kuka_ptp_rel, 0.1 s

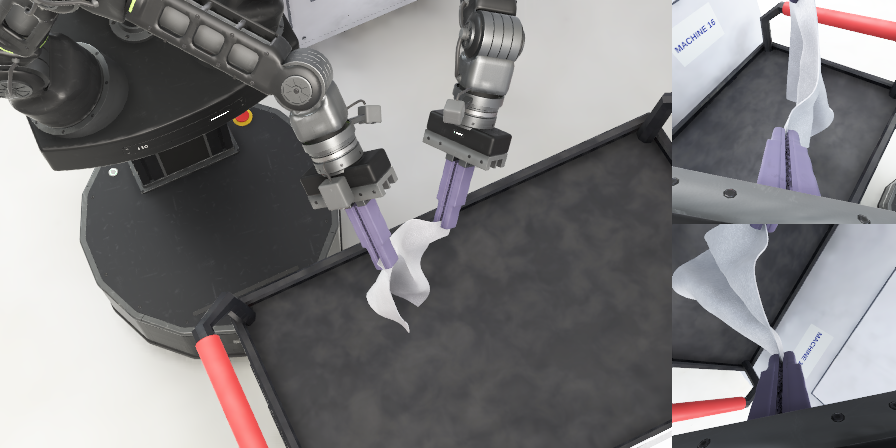R joints -68 41 -30 83 143 -40 -71, 608 155 1166, 74 6 -67, 45 70 56, 2. L joints 88 57 102 108 125 -55 -54, 563 273 1083, 53 -51 -68, -84 -43 -33, 2. Torso joints 587. Camera 1101 -72 2539, -38 13 -92, 42 91 -5

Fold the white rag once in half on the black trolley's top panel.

R: PTP_REL {A1 0.63, A2 -1.25, A3 0.88, A4 2.00, A5 -0.15, A6 0.60, A7 3.80}
R: GRIP(0.0)
L: PTP_REL {A1 2.11, A2 -2.30, A3 1.47, A4 2.73, A5 -1.94, A6 1.02, A7 1.34}
L: GRIP(0.0)
